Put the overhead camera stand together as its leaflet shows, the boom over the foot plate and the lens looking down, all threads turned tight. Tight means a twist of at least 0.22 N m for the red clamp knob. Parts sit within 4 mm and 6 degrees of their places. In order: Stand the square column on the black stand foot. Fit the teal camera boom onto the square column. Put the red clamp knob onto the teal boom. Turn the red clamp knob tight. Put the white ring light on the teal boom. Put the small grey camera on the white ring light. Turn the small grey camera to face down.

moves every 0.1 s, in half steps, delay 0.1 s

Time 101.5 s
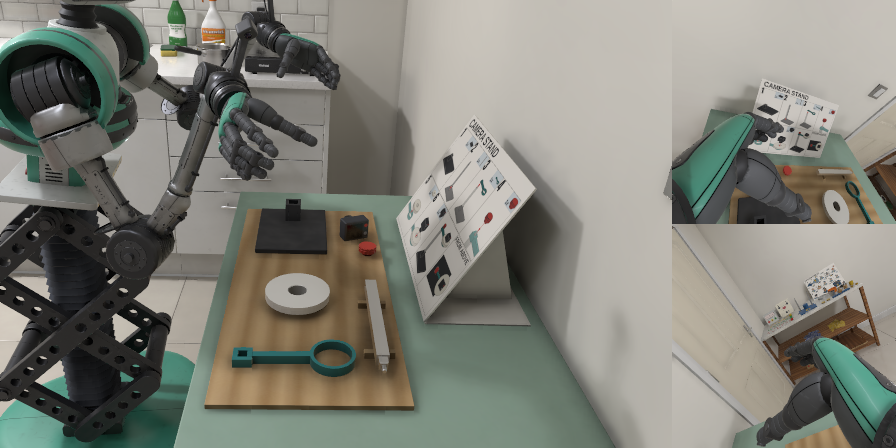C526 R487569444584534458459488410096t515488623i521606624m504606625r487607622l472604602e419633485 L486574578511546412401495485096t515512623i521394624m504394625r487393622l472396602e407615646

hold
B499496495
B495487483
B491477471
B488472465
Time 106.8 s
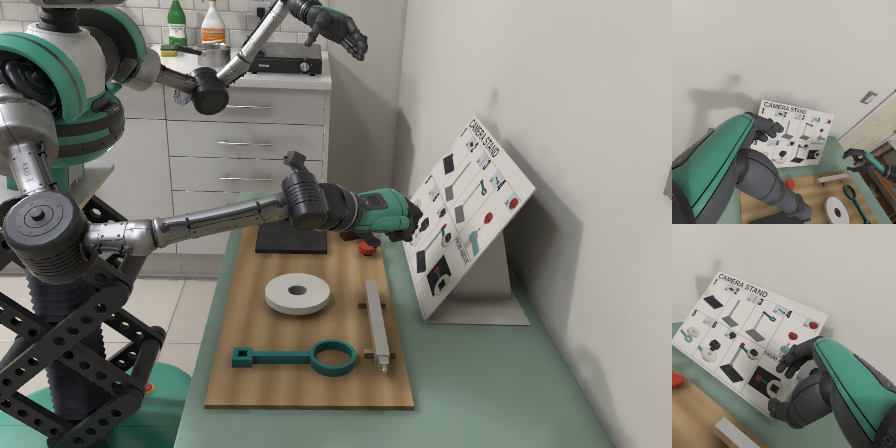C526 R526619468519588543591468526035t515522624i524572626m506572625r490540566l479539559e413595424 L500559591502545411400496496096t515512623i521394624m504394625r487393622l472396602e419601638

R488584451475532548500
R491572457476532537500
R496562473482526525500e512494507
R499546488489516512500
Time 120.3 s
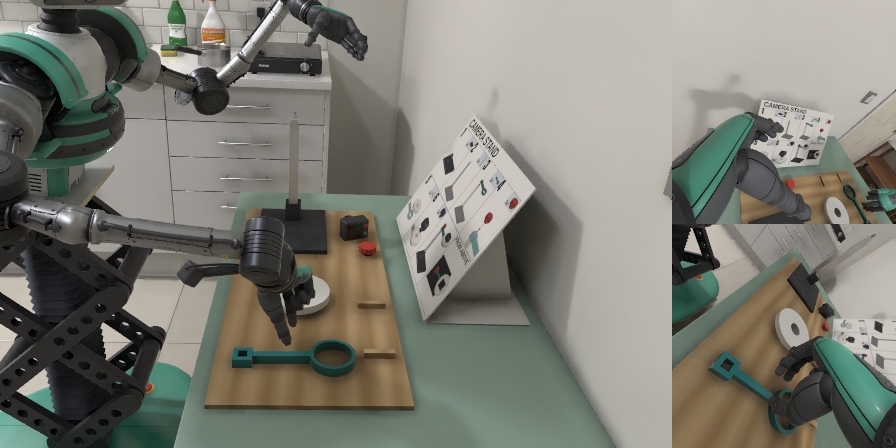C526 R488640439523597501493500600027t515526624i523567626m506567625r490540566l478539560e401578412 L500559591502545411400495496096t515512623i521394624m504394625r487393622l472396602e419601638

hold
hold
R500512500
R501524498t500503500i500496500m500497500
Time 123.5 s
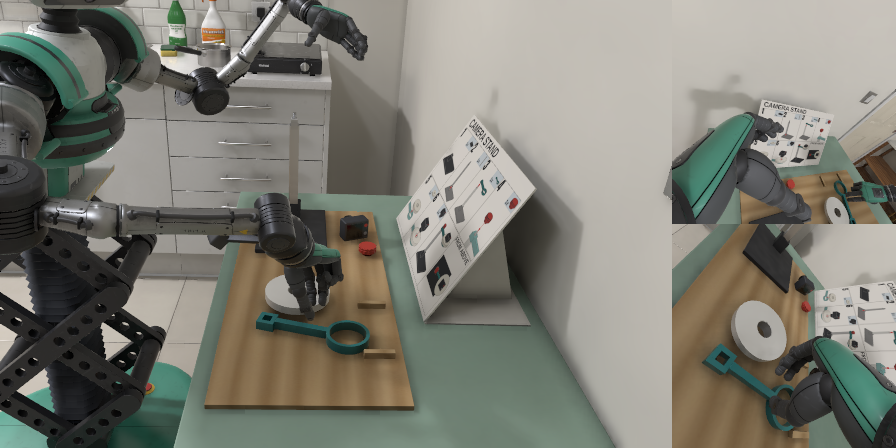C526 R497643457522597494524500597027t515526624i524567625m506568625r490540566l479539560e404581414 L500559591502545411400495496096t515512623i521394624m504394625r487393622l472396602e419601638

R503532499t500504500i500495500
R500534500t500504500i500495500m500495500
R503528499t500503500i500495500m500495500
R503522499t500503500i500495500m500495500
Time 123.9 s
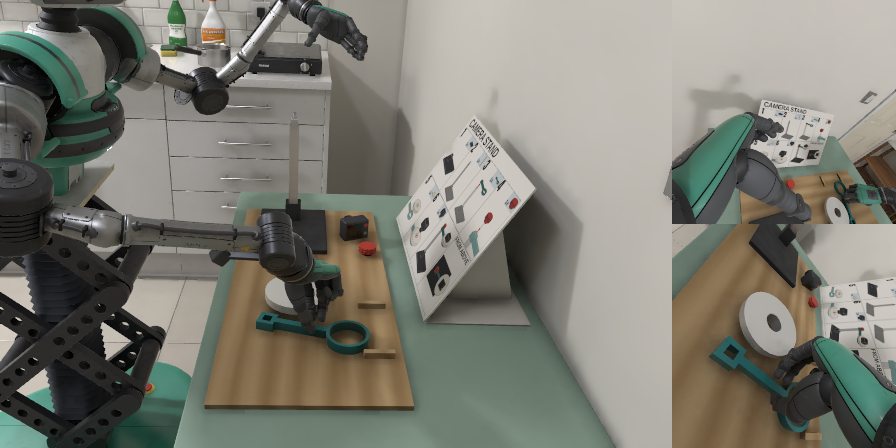C526 R497649457522597494524500597016t515530624i524561626m506561625r490540566l479539560e406583415 L500559591502545411400496496096t515512623i521394624m504394625r487393622l472396602e418601638

R500514500t500503501i500494500m500495500
R498506499t500503501i500494500m500495500
R498502499t500504500i500494500m500495500
Rt500502499i500498499m500499499
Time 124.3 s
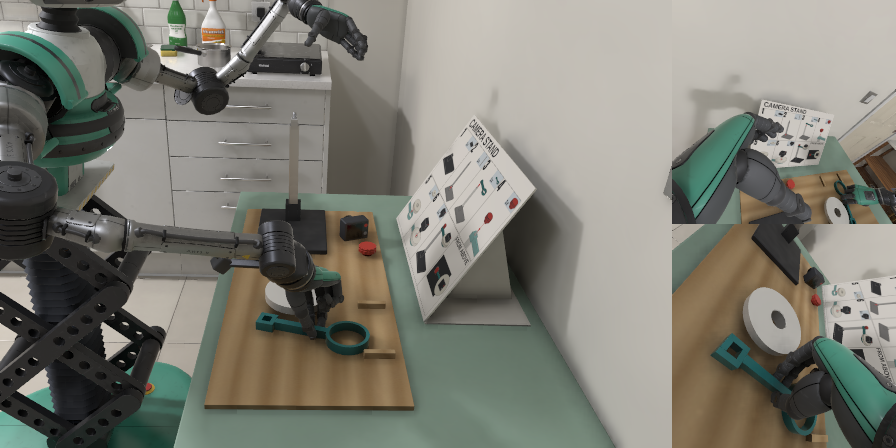C526 R498651457523597494523500597010t515532625i524556626m506557626r490540566l479539560e406584416 L500559591502545411400496496096t515512623i521394624m504394625r487393622l472396602e419601638

Rt501511497i499495498m500497498r500500498l500500499
Rt502519494i498492496m499493496r500500497l500500497
Rt503524491i497489495m499490495
R500500500r500500497l501500497
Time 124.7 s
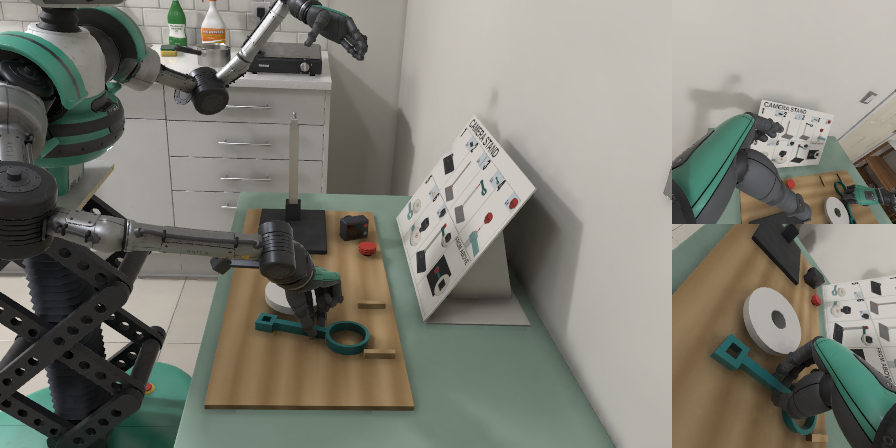C526 R497651457523597494524500597007t515534625i524556626m506556625r491540564l479539558e406584416 L500559591502545411400496496096t515512623i521394624m504394625r487393622l472396602e419601638

R500486500i497488495r500500497l501501497
R500470504501502503500m500489495
R501450516506508510500r500500497l500500498
R500438530509512521500r499500497l500500498
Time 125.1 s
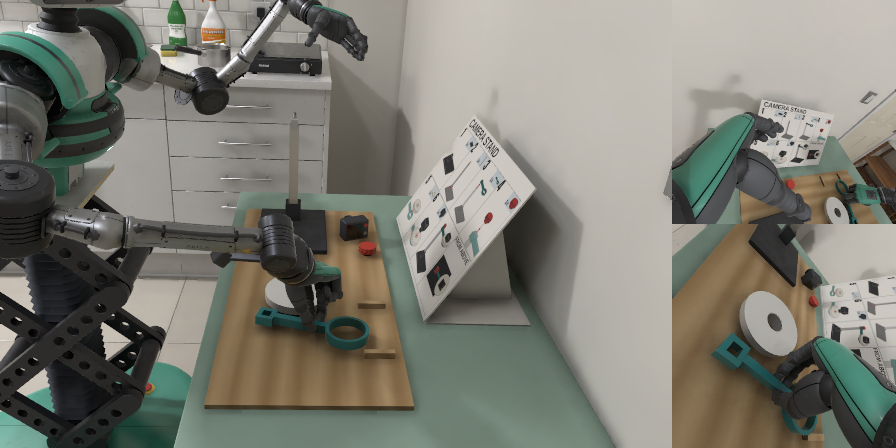C526 R497648457521598495525500597007t515535624i523556625m507556625r491540561l479540555e406583415 L500559591502545411400495496096t515512623i521394624m504394625r487393622l472396602e419601638

R498430546510518532500
R498424560509524539500t502521492r500501497l500501498
R496416575506528544500
R494412585501530546500e557480530
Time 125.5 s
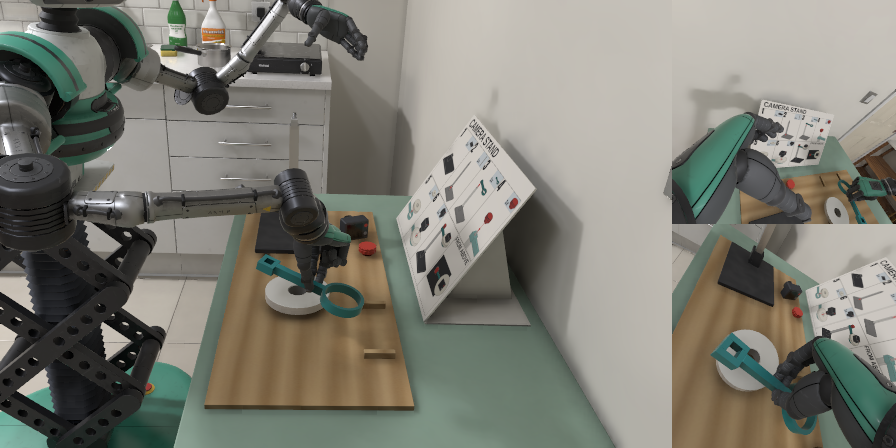C526 R496633468497600500539501592007t515534624i523556625m508556625r490540558l479540552e411581418 L500559591502545411400496496096t515512623i521394624m504394625r487393622l472396602e419601638

R491412590493532544500r499501499l500501499
R488414591487536538500
R486416595479538532500
R484420598473540524500r500502499
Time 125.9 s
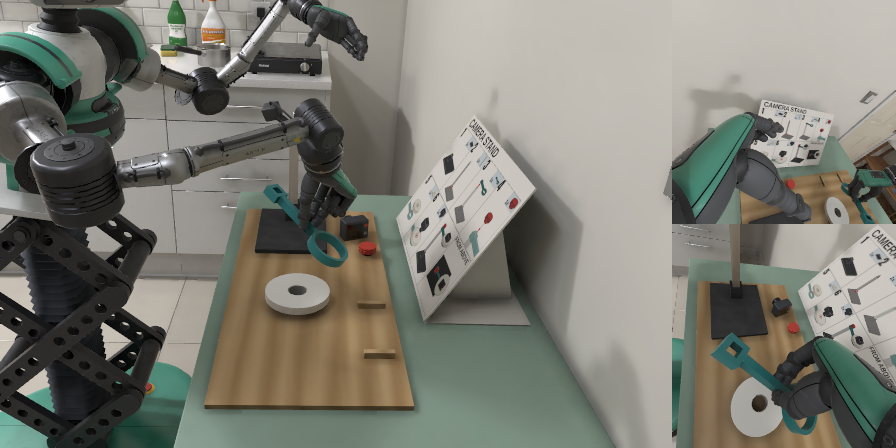C526 R492612489465594498559524577007t515534624i523556625m508556625r490541557l478541551e426575427 L500559591502545411400495496096t515512623i521394624m504394625r487393622l472396602e419601638

R482424602471544516500
R483428604469548506500e555446563
R481432608467550494500e549440566
R479438609468550483500e543438573
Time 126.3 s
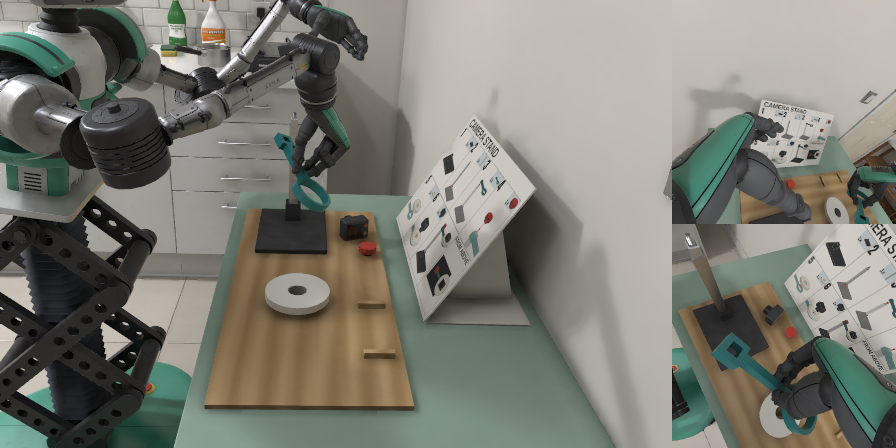C526 R489599508457590491576541551007t515534624i523556625m508556625r490543556l478542551e435568437 L500559591502545411400495496096t515512623i521394624m504394625r487393622l472396602e419601638

R477448608476546473500
R478454601484542467500
R478466588489534465500
R481476574495526468500
